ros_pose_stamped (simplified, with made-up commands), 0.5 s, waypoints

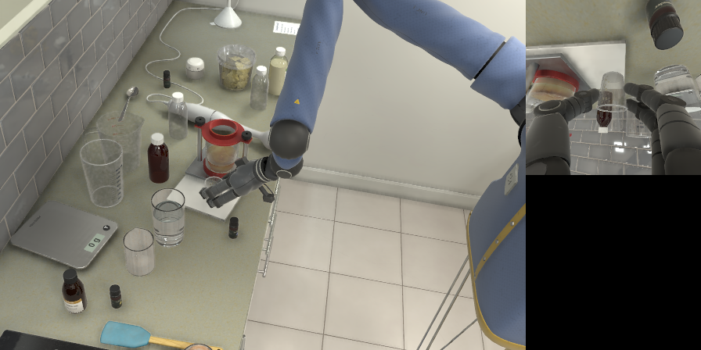R 792 -180 999, 67 -24 -71, 34 94 1, 39, tips 0 -34 176, 15 26 178, -15 29 178. Base. Camera 559 892 2022, 8 -75 -66, -98 -18 8
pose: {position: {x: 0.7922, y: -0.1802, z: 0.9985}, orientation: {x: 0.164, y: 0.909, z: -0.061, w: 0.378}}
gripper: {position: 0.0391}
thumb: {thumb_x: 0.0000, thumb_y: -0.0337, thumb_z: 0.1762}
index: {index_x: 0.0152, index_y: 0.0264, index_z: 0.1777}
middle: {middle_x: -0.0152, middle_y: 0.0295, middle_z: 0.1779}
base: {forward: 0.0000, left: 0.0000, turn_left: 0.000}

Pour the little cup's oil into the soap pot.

pose: {position: {x: 0.7922, y: -0.1792, z: 0.9749}, orientation: {x: 0.163, y: 0.909, z: -0.059, w: 0.378}}
gripper: {position: 0.0243}
thumb: {thumb_x: 0.0000, thumb_y: -0.0261, thumb_z: 0.1742}
index: {index_x: 0.0152, index_y: 0.0200, index_z: 0.1759}
middle: {middle_x: -0.0152, middle_y: 0.0236, middle_z: 0.1761}
